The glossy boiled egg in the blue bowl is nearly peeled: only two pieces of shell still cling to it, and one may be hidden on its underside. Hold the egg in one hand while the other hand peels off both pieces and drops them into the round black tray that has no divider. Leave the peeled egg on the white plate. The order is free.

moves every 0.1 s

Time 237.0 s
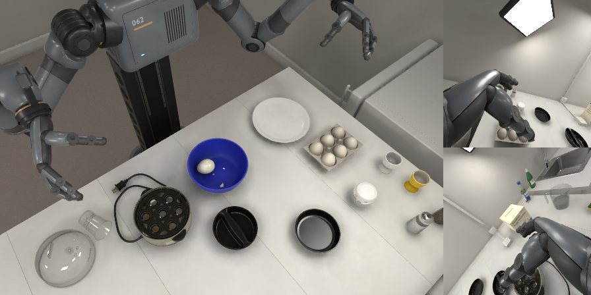C555 R434642335589542481467532411096t517487622i529606624m506607625r482607621e362687403 L587647436461550423419520555096t517513622i529394624m506393625r482393621e534698512

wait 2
Lr501511502
Lr504542495
Lr505564468
Lr504554450
Lr501527455
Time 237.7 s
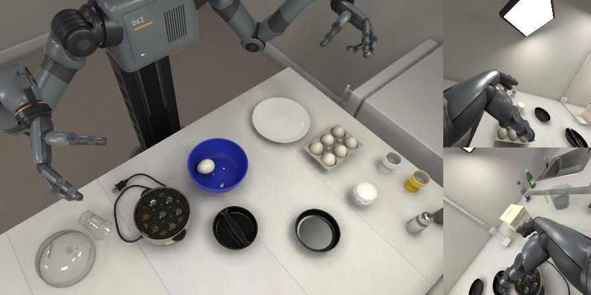C555 R434642335589542481467532411096t517487622i529606624m506607625r482607621e362687403 L587647436461550423419520554096t517513622i529394624m506393625r487455594e534698512

hold
Lr500501492
Lr500499495
Rm500498500 Lr500499496
Rm500481499r501490501
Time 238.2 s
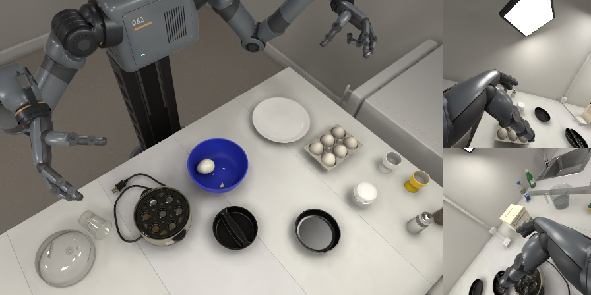C555 R434642335589542481467532411096t517487622i529606624m506607625r482607621e362687403 L587647436461550423419520554096t517513622i529394624m506393625r487460568e534698512

Rm500456486r504458495
Ri500499500m500444464r505436468
Rm500456457r504447448
Rm500479467r501474453
Rr500496474
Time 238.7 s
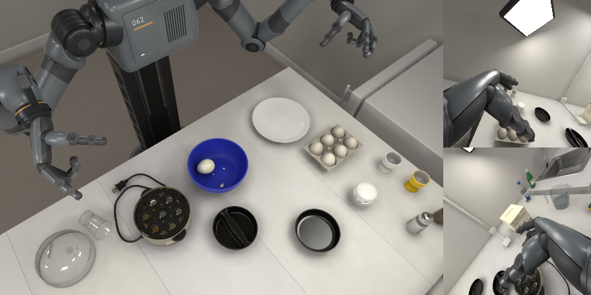C555 R434642335589542481467532411072t517487622i529605624m506546587r487541583e362687403 L587647436461550423419520554096t517513622i529394624m506393625r487460567e534698512

Rm500498493r500500492
Ri500499501m500500495r500500497 Lt500499500
R501501500500499501500t500506502i499489502 L494502496502501499500t500494502i499506501m500506500
R502503500500498502500t500511502i498483500 L485506489506502496500t500489502i499511501m500512500
R502504500499498502500t500512502i499486499 L476510481510502493500t500486502i499511501m500512500
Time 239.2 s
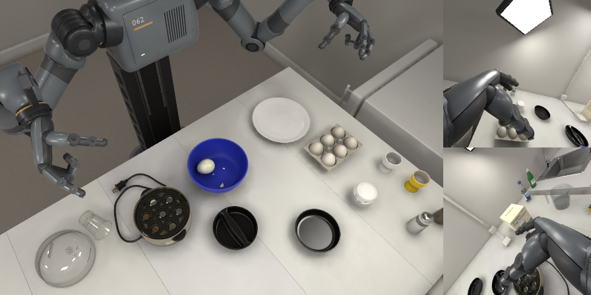C555 R434642335589543483468531411061t517492623i528595625m506544575r487540567e362686403 L584649434461554425420520556092t517508623i528400625m506399625r487460567e534698512

R502504499499498502500t500511500i499490493 L468513475513503491500t500489500i499512500m500512500
R503505500499497503500t500510495i499490487 L464514472515504491500t500491499i499512500m500512500
R503505500499497503500t500509491i499489486 L463515471516504491500t500491499i499511500m500512500
R504506500499497503500t500511485i499491490 L464515471515504490500t500499500i500499500m500502500
R505506500499496504500t500511487i500497496 L464516472515504490500t500489500i500504500m500504500r500500499
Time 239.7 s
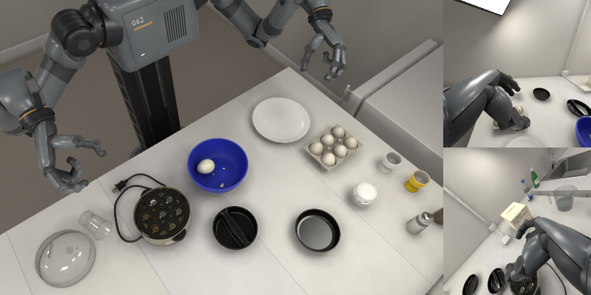C555 R436645335587547486471528409034t517510616i527576610m506544575r487540567e361686403 L566658420468578446427516566060t517493623i527416625m506416625r487460567e538695514

R505506500499496504500t500507494i500500499 L463515472515504491500t500497500m500503500r500499500
R505507499499496504500t500505500i499494498m500500499r500500499 L463515471515504491500t500496500i500504500m500505500
R505507499499496504500t500500499i500499500m500500501 L463516471515504491500t500497500i500502500
R505507500499496504500t500502498m500500501 L463516471515504491500t501484498i499507499m500507498r500500498e518483468
R504507500499496504500t501508496i500496499m500500498r500500498 L463516471515505491500t500499500i500501500m500501500r500501500
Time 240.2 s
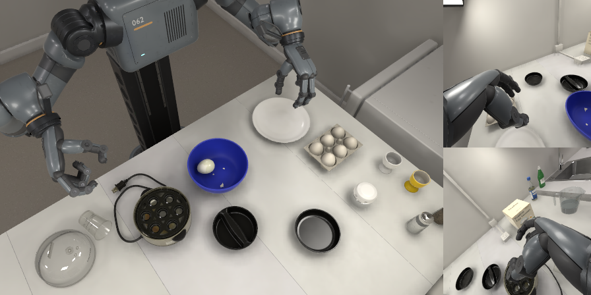C555 R439649335584554492476524406025t517517609i526573609m506544575r487540566e360685403 L546667405481594473434508575048t517485623i527420625m506420624r487459567e549686503

R504507500499496504500t500501499i500501500m500501500r500500501 L463516471515505491500
R505507500499496504500m500500501r500500501 L463517471515504491500i500497500m500497501r500500501
R505507500499496504500m500500501 L462517471514504491500i500499500
R504506499499496504500 L461517471514505491500e500476451
R504505500500497503500 L461517471515505491500e502464451
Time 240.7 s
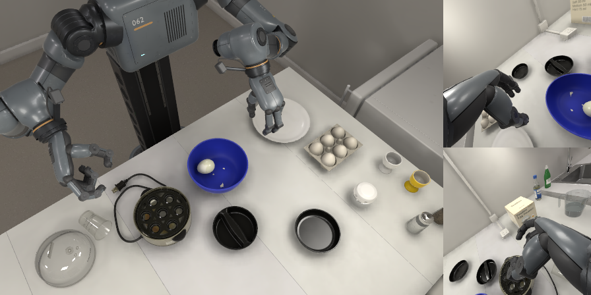C555 R441653335580560497481521404024t517519607i526574608m506544575r487540567e360684402 L526676391497600501441497581051t517487624i527419625m506420625r487460567e552675478

R504505500499497503500 L462518471515504491500e500456451
R504505500499497503500 L462518471515504491500e493454451
R504505500499497503500 L462518472515505491500e484453450
R503505500499497503500 L462518472514505491500e474454450
R503504500500497502500 L464517473513504492500e466460454
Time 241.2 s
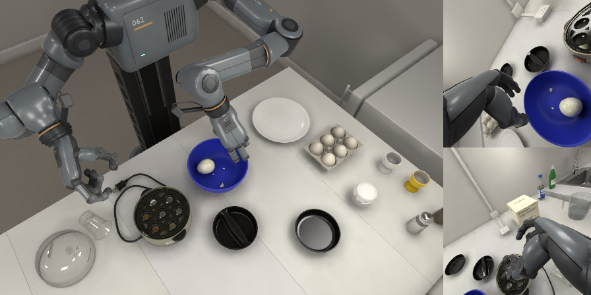C555 R443656335577564500485518403024t517519607i526574608m506544575r487540567e360683401 L509685378515595527446485583051t517487624i527419625m506420625r487460567e545650450

R502503500500498502500 L467515476512503493500e461466460
R502503501499498502500 L471513480511503494500e460473467
R503503501499498502500 L477511484508503495500e465480477
R503502501500498502500 L486507489505502497500e476489487
R501501501500499501500 L495502496e490496495
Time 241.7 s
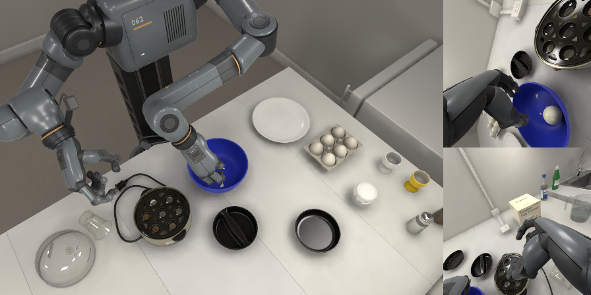C555 R444658335574567503489517402024t517519607i526574608m506544575r487540567e359681400 L494692367529584545447475581051t517487624i527419625m506420625r487460567e526637435

Re502503499 Le499499499
hold
hold
L499500500
hold
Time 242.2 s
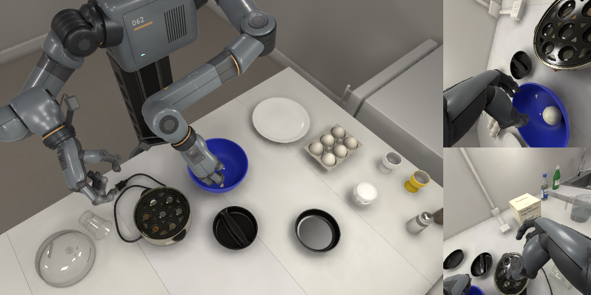C555 R444658336574567503489517402024t517519607i526574608m506544575r487540567e360682400 L494692366529584545447475581051t517487624i527419625m506420625r487460567e526636435

R500500500
L500501500
hold
hold
hold
L501500502498501504500t500501500m500499500e509495504
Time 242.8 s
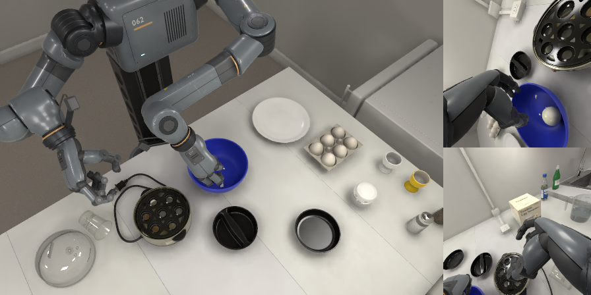C555 R444658335574567503489517402024t517519607i526574608m506544575r487540567e360682400 L493693366529584545447474581051t517487624i527419625m506420625r487460567e526637434

L502501505495501509500e520491510
L504502507493501513500e528498516
L505503508492501516500e531505519
L505504508492501517500e533512525
L504504508492501517500e530521526
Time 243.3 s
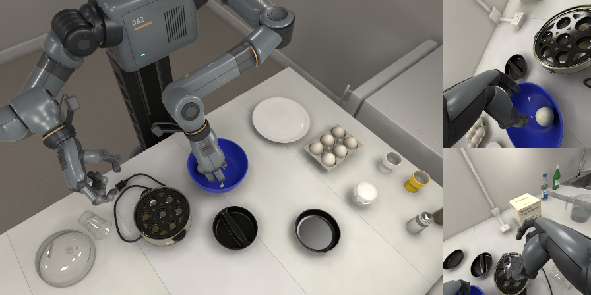C555 R444658336574567503489517402024t517519607i526574608m506544575r487540567e360682400 L494695369508594534456473586052t517488624i527419625m506419625r487460567e540637443

L504504508492501517500
L504505508491501517500
L505504508491500517500
L505505508492501517500
L505506508492501518500
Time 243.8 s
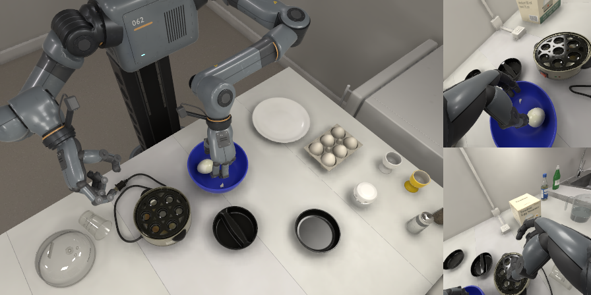C555 R444658336574567503489517402024t517519607i526574608m506544575r487540567e360682400 L495697373478596518466475590052t517488624i527419625m506419625r487460567e554648460

L504506508492501517500
L504505508492501517500
L504505508491501517500
L504507508491501517500
L504507508492501517500
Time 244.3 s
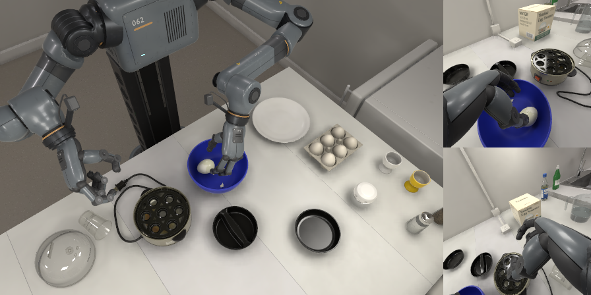C555 R444658336574567503489517402024t517519607i526574608m506544575r487540567e360682400 L496700377448586504475480595052t517488624i527419625m506419625r487460567e560659478

L504508507492501517500
L501511507492501516500
L496520506494501512500
L491527504497500507500e494516508
L489526502
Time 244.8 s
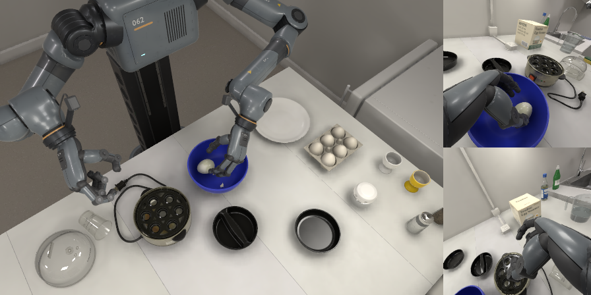C555 R444658336574567503489517402024t517519607i526574608m506544575r487540567e360682400 L495708380429570496480486597052t517488624i527419625m506419625r487460567e559668490

L490522501
L493516501
L496511500
L498505500
hold
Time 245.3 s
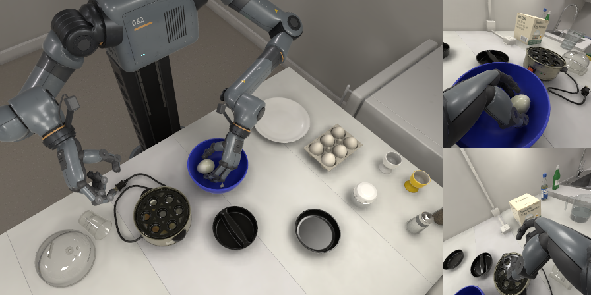C555 R444658336574567503489517402024t517519607i526574608m506544575r487540567e360682400 L492716380429570496480486597052t517488624i527419625m506419625r487460567e557673489

hold
hold
hold
L501499501
hold
L501500500
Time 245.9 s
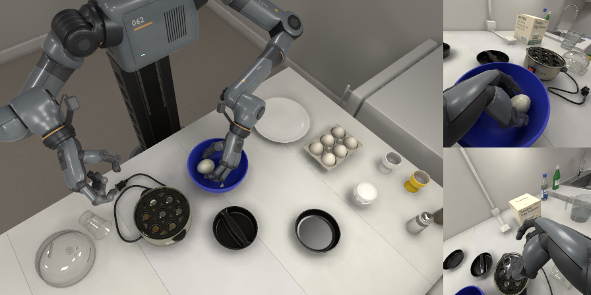C555 R444658336574567503489517402024t517519607i526574608m506544575r487540567e360682400 L492715380429570496480486597052t517488624i527419625m506419625r487460567e557673490

hold
hold
L497499500
L495499500
L496500500
hold
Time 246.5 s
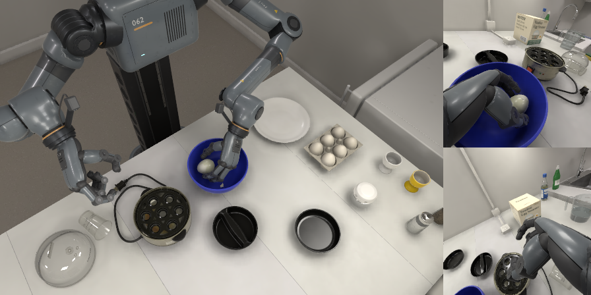C555 R444658336574567503489517402024t517519607i526574608m506544575r487540567e360682400 L490715380429570496480486597052t517488624i527419625m506419625r487460567e556673489

hold
hold
Lt500495500i500505500m500505500
hold
Lt500495500i500505500m500505500
Lt500496500i500505500m500505500
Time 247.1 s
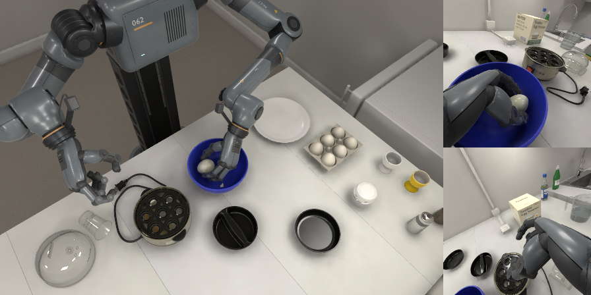C555 R444658335574567503489517402024t517519607i526574608m506544575r487540567e360682400 L490716380429570496480486597043t517483624i526424625m506423625r487460567e556673489

Lt500496500i500505500m500505500
Lt500496500i500505500m500505500
Lt500499500i500501500m500501500
Lt500494499i500502499m500502499r500500499
Lt501489498i500504499m500504498r500500497
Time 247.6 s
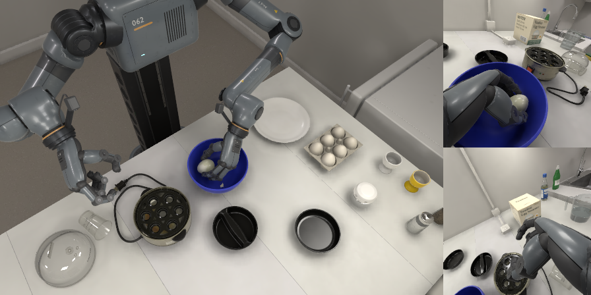C555 R444658335574567503489517402024t517519607i526574608m506544575r487540567e360682400 L490716380429570496480486597038t517482624i526427625m506426625r487459566e556673489

Lt501486498i500506499m500506498
Lr500500497
Lt501487498i499507499m500507499r500500497
Lr500500497
Lr500500497
Lm500507498r500500497
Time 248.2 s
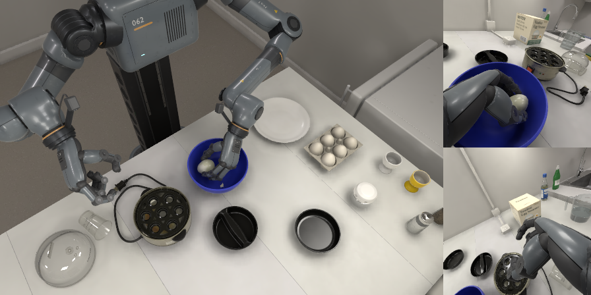C555 R444658335574567503489517402024t517519607i526574608m506544575r487540567e360682400 L490715380429570496480486597036t517480624i526428625m506427625r487459561e556673489

R502500501t500501500i500499500 L501493500
R504500502t500504499i500497499m500500498r500500498 L504480500r500499497
R506500503t500501500i500499500m500499500r500500499 L507465500
R508500503500499500500t500503500i500497500m500500499r500500499 L509455500501500501500
R508500503t500499501i500501501m500500501r500500501 L510455497505499503500t501486497i500506499m500508498r500499499
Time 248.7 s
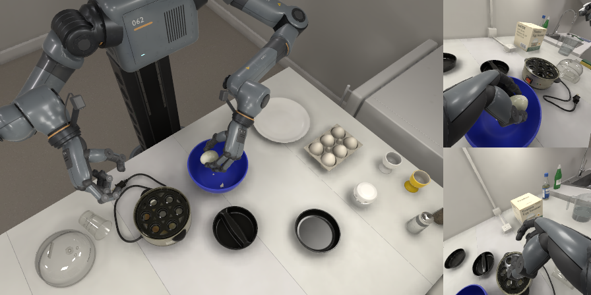C555 R447658337574567504490517402020t517521607i526572608m506544574r487540566e360682399 L494700380428569496480484597035t517480624i526429624m506427625r487458557e560667489

R507500503 L508466494510497507500
R507500503 L505479492514495509500
R507500502500499501500t500499500 L503488492515495510500e500488483
R508500503 L503493492515495510500
R510500504 L502495492515495510500
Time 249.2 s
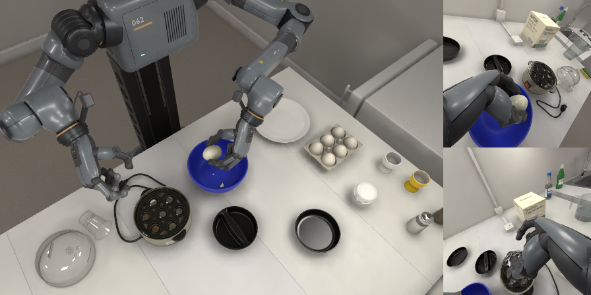C555 R451658338573568505490517402022t517520608i526573609m506544575r487540566e361681397 L496691376418557505477459588035t517479623i526429625m506427625r486458557e561659482

R511500505500499500500 L502495493515495510500
R511500505 L502495493515495510500
R512501504 L502496493515495509500
R512500504500499500500 L502495493515495509500
R512500505e507500493 L503495493515495510500
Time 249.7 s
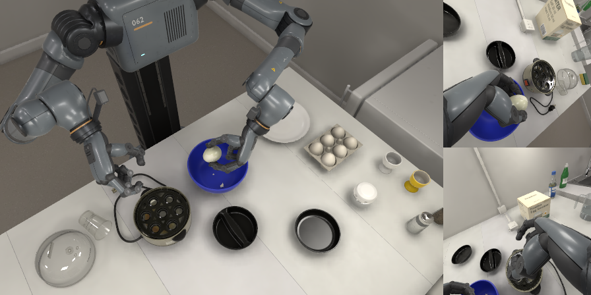C555 R458658340573568506492517402022t517520608i526573609m506544575r487540566e363680394 L496687372408537511480429568035t517479623i526429625m506427625r486458557e559658474

R512500505500499500500e507500493 L502495493515495510500
R512500505e507499494 L502496493515494509500
R512500505500499500500 L501495493515495509500
R512500505 L501495494515495510500
R512501504500499501500 L502496494515495510500
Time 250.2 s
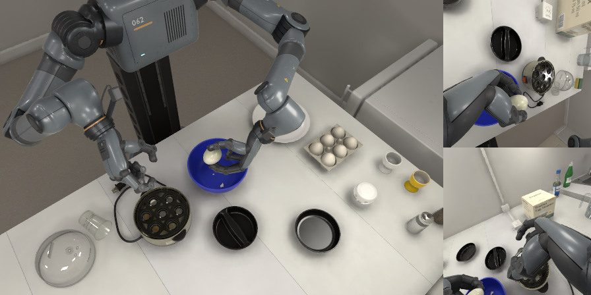C555 R464659343573568507493517402022t517520608i526573609m506544575r487540566e366679390 L497684368402516509490410543035t517479623i526429625m506427625r486458557e556657467

R512500504 L502496494515495510500
R512500505501499500500 L502495494515495510500
R512500505500499500500 L501495494514495510500
R512500505500499500500 L501495494514494509500
R511500505500499500500 L501495494515494509500
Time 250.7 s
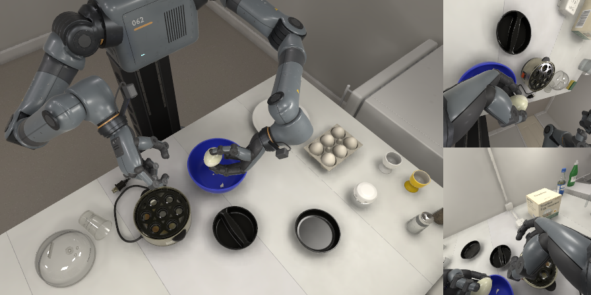C555 R471659345572569508495517402022t517520608i526573609m506544575r487540566e370677386 L498681365400496500504401516035t517479623i526429625m506427625r486458557e552657461

R511500505 L501495495515495510500
R511500504500499501500 L501495495515495510500
R510501504 L501495494515495510500e494498491
R509500504500499500500 L500495494515495510500e495497492
R510500504 L500495495515495510500
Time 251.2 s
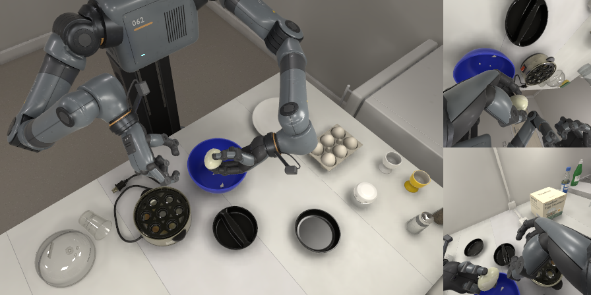C555 R477659348571569510496518402022t517520608i526573609m506544575r487540566e373676383 L498677361403479487522403489035t517479623i526429625m506427625r486458557e549657457

R510499504500499500500 L500495495515495510500
R510500504e509501496 L501495495515495510500
R509500503 L501495495515495510500
R509500503500499500500 L501494495515495510500
R508500503 L500494495514495510500
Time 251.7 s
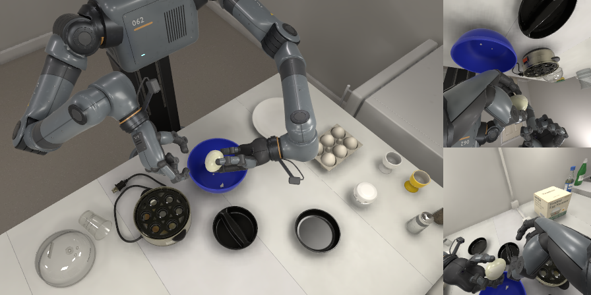C555 R482659349571570511498517402022t517520608i526573609m506544575r487540566e378676380 L499674358410467470542416466035t517479623i526429625m506427625r486458557e546657454

R507500503 L500494495514495510500
R506500503 L500494495515494510500
R506500503 L500494495515494510500
R506500503500499500500 L501495495514495509500e497508501
R506500502 L501495496513496508500e497508501
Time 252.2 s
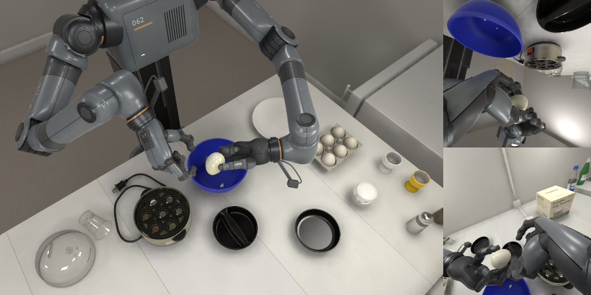C555 R485659351571570511499518402022t517520608i526573609m506544575r487540566e380676379 L499671354420463452559437450035t517479623i526429625m506427625r486458557e545660454

R506500502 L500496496511496507500
R506500503 L499495497509497506500
R504500503 L500497498506498505500
hold
hold
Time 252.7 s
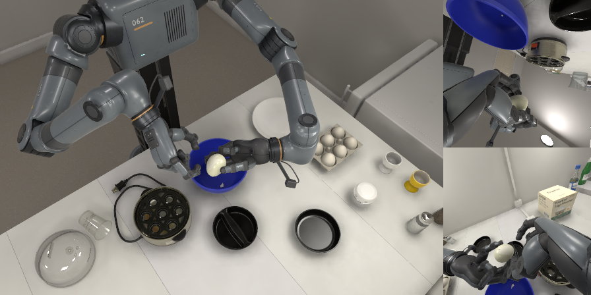C555 R488660352571570511499518402022t517520608i526573609m506544575r487540566e382675378 L500669352426463445566448446035t517479623i526429625m506427625r486458557e545662454

hold
hold
R508503498500496505500
R516505497499493510500 Lt501487498m500509497
R518506497499493509500 L501500500501500500500
R514507499500495506500
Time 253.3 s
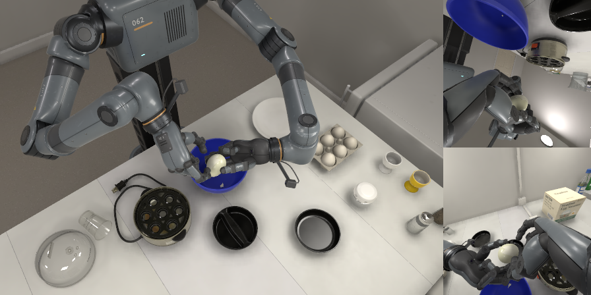C555 R493662351562576516505517402022t517520608i526573609m506544575r487540566e387672374 L500670352426463444566448446035t517480624i526430625m506427625r486458557e545662454

R509507501
R505505502e505504501
R502503502e503505502
hold
hold
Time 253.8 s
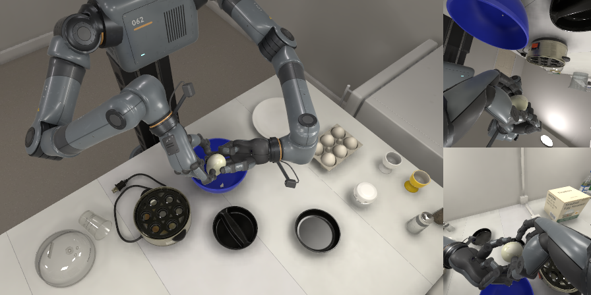C555 R495664351560578518506518402022t517520608i526573609m506544575r487540566e390672373 L500669352425463444566448446035t517480624i526430625m506427624r486458557e545661454

hold
hold
R500501500499499500500
R500503499
R501504499
R501503499
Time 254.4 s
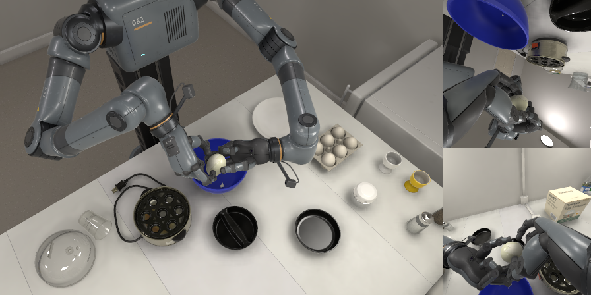C555 R495665351560578517507517402022t517520608i526573609m506544575r487540566e390673374 L500669352425463444566448446035t517480624i526430625m506427624r486458557e545661454

R501502500
R501502500
R501503500
R500499500
hold
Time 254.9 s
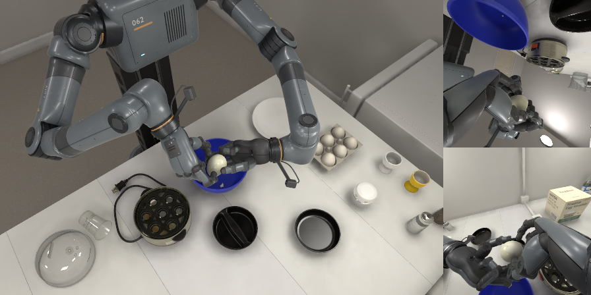C555 R496666351560578518507517402023t517519608i526573609m506544575r487540566e390673374 L500670352426463444566448446035t517480624i526430625m506428624r486458557e545661454

hold
hold
Rt500501499
hold
Ri499497500 L500500500
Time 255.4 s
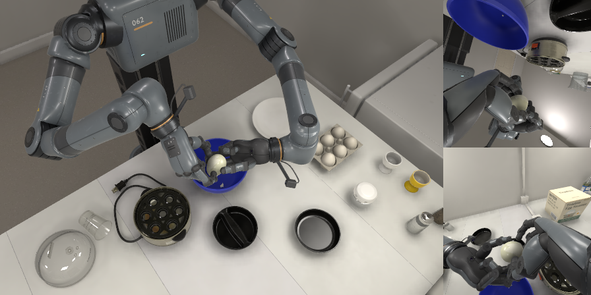C555 R496666351560578518507517402023t517520607i526573609m506544575r487540566e390673374 L500669352425463444566448446035t517480624i526430625m506428624r486458557e545661454

Ri499495500
R500500501
Ri499495500
Ri499495500
Rt500501500i500499499
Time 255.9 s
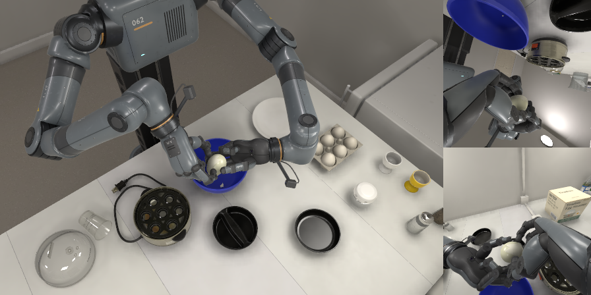C555 R496666351560578517507517402019t517520607i526567609m506544575r487540566e390673374 L500670352425463444566448446035t517480624i526430625m506428624r486458557e545661454

Rt501504500i500497498m500500498r500500498
Rm500500497r500500497
Rt500504499i500497499
Ri500497500m500500497r500500497
Rt500503500m500500497r500500497
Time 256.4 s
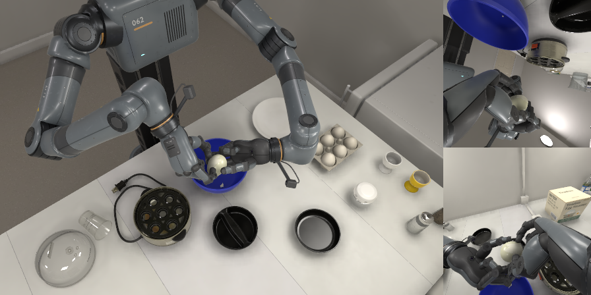C555 R496666351560578517507517402014t517524607i526565608m506544571r487540563e390673374 L500670352425463444566448446035t517480624i526430625m506428624r486458557e545661454

Ri500497500m500500497
Rt500502500m500500497r500501498
hold
Rr500501499
Rt500503500i500497500
Lt499486497i500505499m500507498
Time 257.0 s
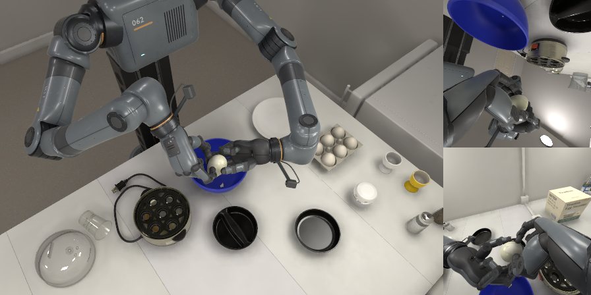C555 R496666351560578517507517402012t517525607i526564608m506544567r487541560e390673374 L500670352425463444566448446035t518480624i526430625m506428624r486458557e545661454

hold
R500501500
hold
R500501500
hold
R500500501
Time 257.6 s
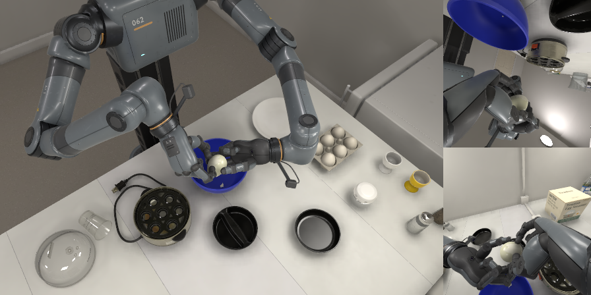C555 R495665351560578518507517402010t517526607i525562608m506544567r487541560e389673374 L500670352425463444566448446035t517480624i526430625m506428624r486458557e545661454

hold
R500500500t501504499i500496499
hold
R500500500
hold
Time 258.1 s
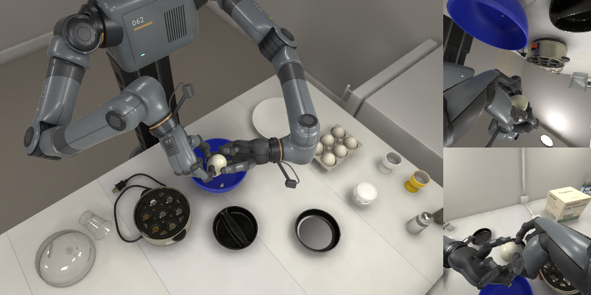C555 R495665351560578518507517402009t517528607i525561608m506544567r487541560e389672374 L500670352425463444566448446035t517480623i526430625m506427624r486458557e545661454

R499500500
hold
hold
R500500499
R499499499
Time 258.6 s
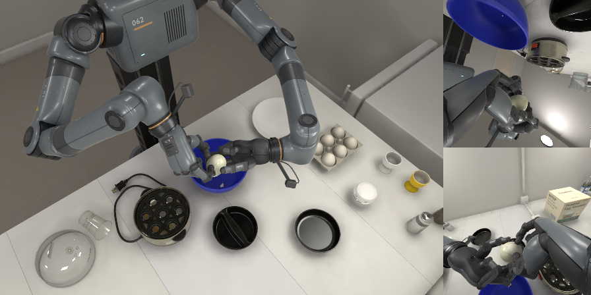C555 R495665351560578518507517402008t517528607i525561608m506544567r487541560e389672374 L500670352425463444566448446035t517480623i526430625m506427624r486458557e545661454

hold
R498498500
R498496500
R497495500
R495493499
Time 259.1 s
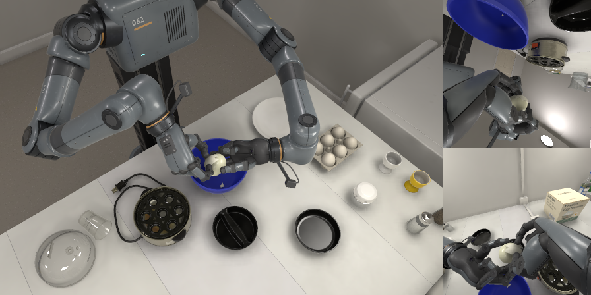C555 R494663350560578517507517402008t517528607i525561608m506544567r487541560e389672373 L500669352425463444566448446035t516480623i526430625m506427624r486458557e545661454

R494492498
R494492499
R496495499
hold
hold
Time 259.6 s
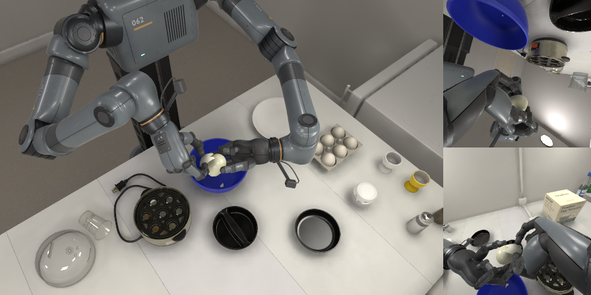C555 R491660350560578517507517402008t517528607i525561608m506544567r487541560e387670373 L500669352425463444566448446035t516480623i526430625m506427624r486458557e545661454

L501500501500500499500
R500497499499500500500 L507499506498502496500
R499494497 L512499511496503492500
R499492497499500499500 L515499512494505489500
R501493497499499499500 L515499512493507486500
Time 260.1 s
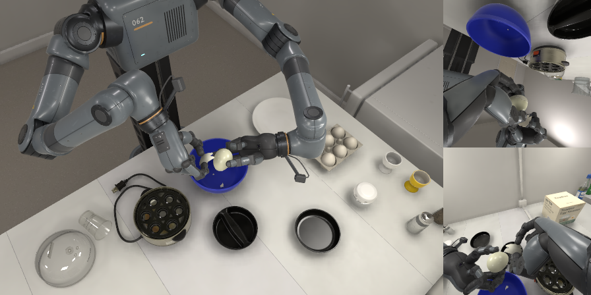C555 R491658349561578517507515401008t517528607i525561608m506544567r487541560e387669372 L505670357418470451555437446035t516480623i526430625m506427624r486458557e547659456

R509500495498499499500 L513498509492507485500
R518507494497499499500e513504499 L508498507492506485500
R523509494497499499500 L507499505492506485500
R524509495497498499500 L507500506492507484500
R524510495497498498500 L507499506492507484500
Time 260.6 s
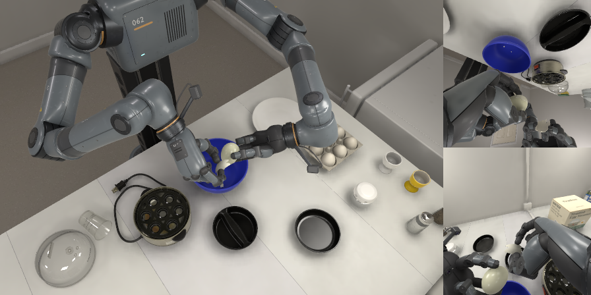C555 R502662345561578515511510401008t517528607i525561608m506544567r487541560e393670371 L509670361407489466527416452035t516480623i526430625m506427624r486458557e550652456

R523510495497499498500 L506498506492507485500t502486497
R522511496497499498500 L505498505492506485500
R523511496497499498500 L506499505492506485500
R523511496497499499500 L506498506492507485500
R523510495497499499500e516506501 L506498506492507484500
